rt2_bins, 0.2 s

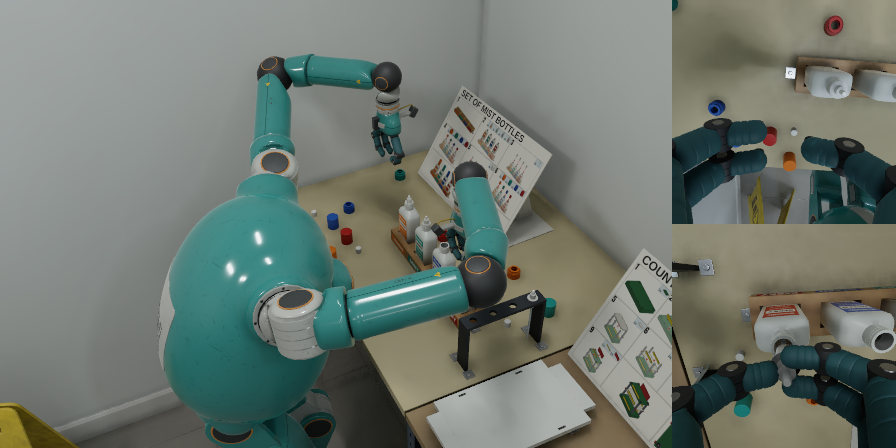R 463 46 961, 0 4 -100, -21 98 4, 0, tips 0 -12 129, 12 6 130, -12 6 130. L 370 391 1033, 0 0 -100, 23 -97 0, 23, tips 0 21 130, 12 -19 130, -12 -19 130. Base. Camera 52 -1117 2078, 8 77 -63, 98 -17 -8

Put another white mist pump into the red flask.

0 128 128 117 128 128 128 255 128 128 128 128 128 128 128 128 128 128 128 128 128 128 128 208 128 128 128 128 128 128 128 128 128 128 128 128
